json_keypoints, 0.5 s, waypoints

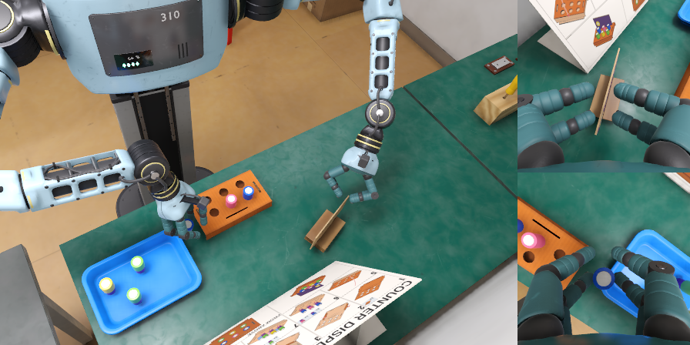R 354 -11 114, 26 27 -93, 72 -70 0, 17, tips 19 -17 131, 19 16 131, -19 20 132, -19 -20 132. L 421 340 128, 53 -53 -67, -71 -71 0, 18, tips 18 17 109, 19 -17 109, -19 -17 109, -19 17 109. Base. Camera 749 -89 974, -47 27 -84, 37 92 9
{"right": {"points": [323.0, -42.8, 225.3, 341.0, 2.4, 114.0, 367.9, -23.8, 114.0], "thumb": [18.6, -17.2, 131.1], "index": [18.6, 16.5, 130.8], "middle": [-18.6, 19.6, 131.9], "ring": [-18.6, -19.8, 131.9]}, "left": {"points": [357.9, 403.6, 208.0, 407.7, 326.8, 128.1, 434.4, 353.5, 128.1], "thumb": [18.3, 17.0, 108.8], "index": [18.6, -16.9, 108.8], "middle": [-18.6, -17.2, 109.1], "ring": [-18.6, 17.2, 109.0]}, "base": [0.0, 0.0, 0.000]}

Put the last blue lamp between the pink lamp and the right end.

{"right": {"points": [287.2, 49.7, 207.9, 298.3, 88.3, 93.3, 325.4, 62.3, 93.3], "thumb": [18.6, -17.0, 130.6], "index": [18.6, 16.8, 130.9], "middle": [-18.6, 9.1, 128.4], "ring": [-18.6, -8.7, 127.9]}, "left": {"points": [357.7, 403.8, 208.1, 407.5, 326.9, 128.2, 434.3, 353.6, 128.2], "thumb": [18.3, 17.3, 108.6], "index": [18.6, -17.0, 108.7], "middle": [-18.6, -18.0, 109.9], "ring": [-18.6, 17.5, 109.1]}, "base": [0.0, 0.1, 0.000]}
